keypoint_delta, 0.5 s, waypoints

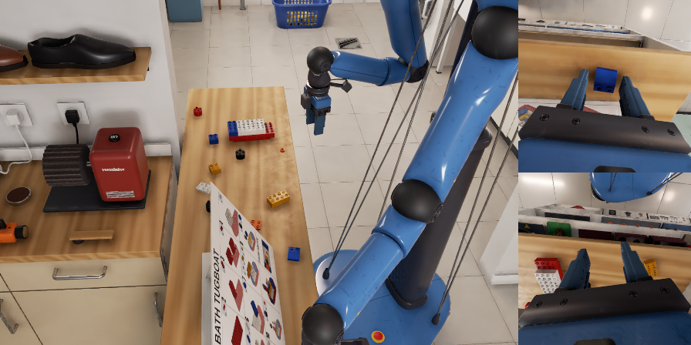R 169 877 1203, 0 100 0, 32 0 -95, 50. L 113 1010 465, 0 100 0, -6 0 -100, 49. Base. Camera 1034, 0 67 75, 100 0 0

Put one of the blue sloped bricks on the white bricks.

R500500500 L501505501501500537496500461 B500500500
